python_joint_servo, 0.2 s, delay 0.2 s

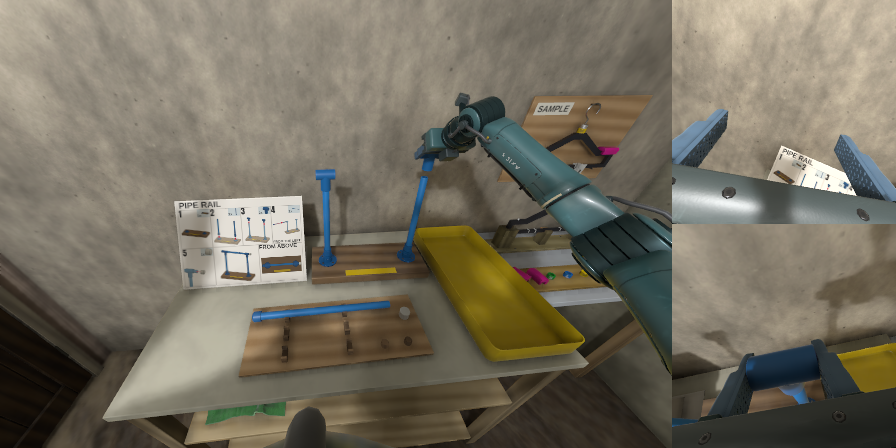R joints 81 39 -52 66 -129 65 21, 731 -342 1244, 80 -1 -59, -2 -100 0, 55. L joints 1 66 48 129 52 -68 -146, 430 471 1386, 98 18 -7, 19 -98 11, 110. Torso joints 497. Base. Head -6 34. Camera 118 -9 1443, 82 -9 -56, -10 -99 0
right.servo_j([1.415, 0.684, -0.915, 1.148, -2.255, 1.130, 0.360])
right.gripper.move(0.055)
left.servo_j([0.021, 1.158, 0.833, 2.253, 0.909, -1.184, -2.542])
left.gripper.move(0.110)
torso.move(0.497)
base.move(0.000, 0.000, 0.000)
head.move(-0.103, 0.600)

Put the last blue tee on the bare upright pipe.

right.servo_j([1.403, 0.679, -0.920, 1.142, -2.267, 1.111, 0.366])
right.gripper.move(0.046)
head.move(-0.105, 0.600)
